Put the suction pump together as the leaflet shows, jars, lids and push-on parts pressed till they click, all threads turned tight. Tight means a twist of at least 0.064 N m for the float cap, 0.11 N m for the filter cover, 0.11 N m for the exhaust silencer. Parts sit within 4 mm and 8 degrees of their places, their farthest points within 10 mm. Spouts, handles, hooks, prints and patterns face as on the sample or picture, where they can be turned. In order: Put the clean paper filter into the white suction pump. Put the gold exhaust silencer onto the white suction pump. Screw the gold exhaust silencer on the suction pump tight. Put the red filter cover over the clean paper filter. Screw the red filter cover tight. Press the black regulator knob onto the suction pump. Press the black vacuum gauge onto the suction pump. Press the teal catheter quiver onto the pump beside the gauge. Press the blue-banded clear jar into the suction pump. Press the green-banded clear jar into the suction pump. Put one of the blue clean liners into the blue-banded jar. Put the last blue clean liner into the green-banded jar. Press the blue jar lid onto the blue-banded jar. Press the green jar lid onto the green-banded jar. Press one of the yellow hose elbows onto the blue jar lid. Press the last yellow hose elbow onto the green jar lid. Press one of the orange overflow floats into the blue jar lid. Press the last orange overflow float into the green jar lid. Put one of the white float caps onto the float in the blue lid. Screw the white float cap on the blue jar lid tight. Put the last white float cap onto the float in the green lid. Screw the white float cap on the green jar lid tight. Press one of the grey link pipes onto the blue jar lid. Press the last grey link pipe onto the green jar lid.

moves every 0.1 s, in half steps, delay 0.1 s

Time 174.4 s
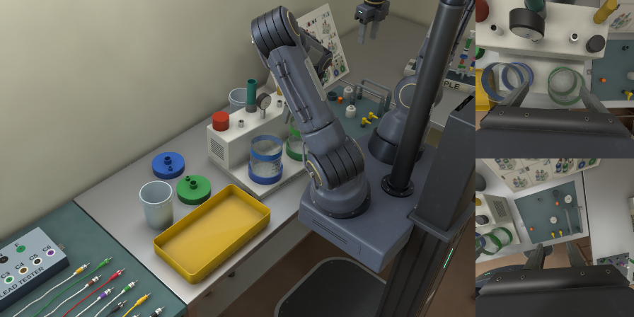C541 R613699627500600499581500558046e654616564 L547730562487598516576500565103e522626496

L408500437496500496500e470498422
L408502437e476500425
L408502437496498499500
L410502439496498499500
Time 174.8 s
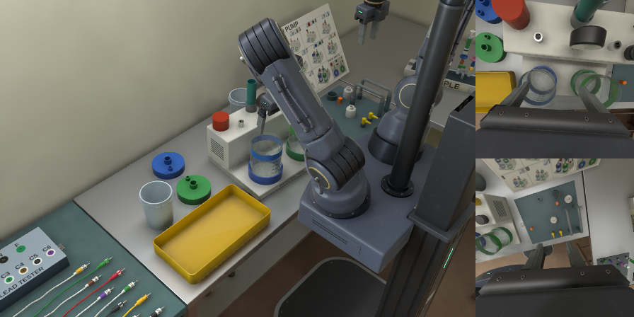C541 R613699626500600499581500558046e654616564 L527730549489599513576499565103e517625479

L407502439497500497500
L409504440497500497500
L407504439496500499500
L411504440496500499500
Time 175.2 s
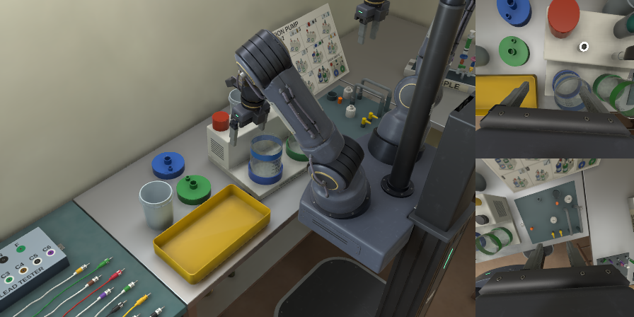C541 R613698626500600499581500558046e654616564 L507731536492599511576499565103e517625467

L410504442497500497500
L409506440497500497500
L410506439496500499500e483516471
L410506439496500499500
